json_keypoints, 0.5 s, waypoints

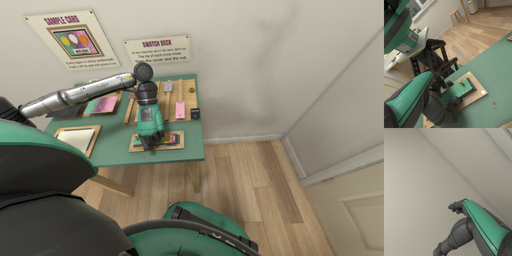R 502 -129 1256, 63 78 -4, 78 -62 11, 96, tips 15 -12 123, 21 106 124, 4 106 125, -13 107 122, -28 104 102. L 309 280 820, 0 2 -100, 91 42 1, 24, tips 17 -20 107, 16 -74 108, 6 -44 68, -10 -41 60, -22 -40 54. Base. Head 23 47. Camera 144 31 1244, 50 26 -82, 38 -92 -7
{"right": {"points": [426.5, -222.5, 1260.4, 456.9, -93.2, 1249.2, 546.8, -165.4, 1261.9], "thumb": [14.9, -12.0, 123.1], "index": [21.1, 105.7, 124.2], "middle": [3.9, 106.4, 125.3], "ring": [-12.6, 106.7, 121.6], "little": [-28.1, 104.4, 102.2]}, "left": {"points": [309.3, 278.1, 940.4, 328.9, 289.2, 820.5, 289.4, 270.8, 820.2], "thumb": [17.2, -20.3, 106.7], "index": [16.3, -73.8, 108.3], "middle": [6.1, -43.9, 67.5], "ring": [-9.7, -41.2, 59.6], "little": [-21.9, -39.9, 54.0]}, "base": [0.0, 0.0, 0.000], "head": [0.396, 0.815]}

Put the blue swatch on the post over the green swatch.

{"right": {"points": [426.7, -223.0, 1260.3, 457.2, -93.8, 1249.0, 547.1, -165.9, 1261.8], "index": [21.1, 105.6, 124.3]}, "left": {"points": [309.2, 278.1, 957.1, 329.0, 289.2, 837.2, 288.8, 270.3, 837.0], "thumb": [16.3, -19.6, 106.6], "index": [15.9, -73.8, 108.1], "middle": [6.1, -43.9, 73.5], "ring": [-9.7, -41.0, 63.0], "little": [-21.9, -39.7, 57.3]}, "base": [-0.1, -0.1, 0.000]}
